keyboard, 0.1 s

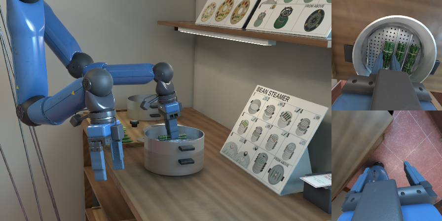R -138 408 1081, 13 98 -12, -32 -7 -95, 94. L 30 444 1538, 17 98 6, 32 1 -95, 24. Base. Camera 559, 0 23 97, 100 -1 0

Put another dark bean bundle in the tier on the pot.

L> f6 x3
